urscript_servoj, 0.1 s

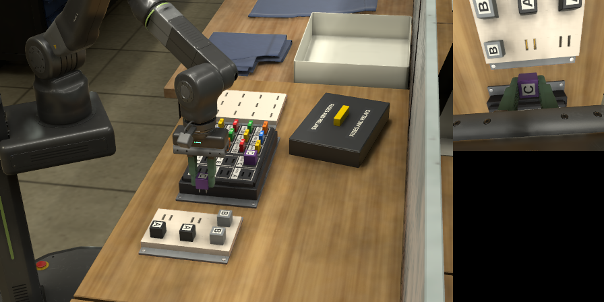R joints 62 51 66 0 63 -120, 288 -561 95, 0 -1 -100, -85 52 0, 27. Torso joints 487. Base. Camera -73 -1904 963, 26 83 -50, 95 -32 -4
servoj([1.0737, 0.8857, 1.1597, -0.0077, 1.0918, -2.0902])
rq_move(193)
set_torso([0.487])
set_base([0.000, 0.000, 0.0000])

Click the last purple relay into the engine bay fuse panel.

servoj([0.9955, 0.8408, 1.2268, -0.0052, 1.0736, -2.0135])
rq_move(255)
set_base([0.000, 0.000, -0.0002])
